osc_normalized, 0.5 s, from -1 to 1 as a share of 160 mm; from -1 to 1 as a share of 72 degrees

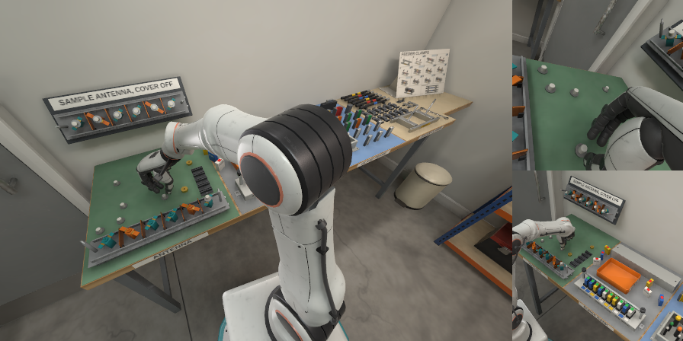R 569 322 47, 3 4 -100, 58 81 5, 20, tips 21 46 177, 34 87 178, 9 87 178, -14 56 94, -30 55 84. Base. Camera 18 131 611, 67 -23 -71, -32 -95 0

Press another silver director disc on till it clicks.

[0.000, -0.004, -0.010, 0.000, 0.000, 0.000, 0.70, 0.000, 0.000, 0.000, 0.000, 0.000, 0.000, 0.000, 0.000, 0.000, 0.000, 0.000, 0.000, 0.000, 0.000, 0.000, 0.000, 0.000, 0.000]
